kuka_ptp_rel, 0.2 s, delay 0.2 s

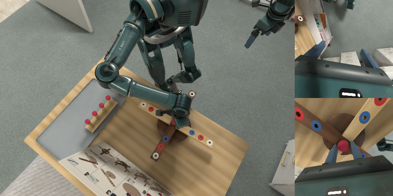R joints 84 63 -93 102 -94 83 146, 453 -323 91, 1 0 -100, -96 29 -1, 41. L joints 111 36 -84 106 -69 102 -107, 398 124 312, 0 0 -100, 0 100 0, 110. Torso joints 379. Base. Camera 606 -571 965, -34 21 -91, 56 83 -2

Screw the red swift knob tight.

R: PTP_REL {A1 0.72, A2 0.23, A3 -1.10, A4 0.52, A5 -0.08, A6 -0.66, A7 -22.83}
L: PTP_REL {A1 -0.07, A2 0.02, A3 -0.04, A4 0.05, A5 -0.07, A6 -0.07, A7 0.00}
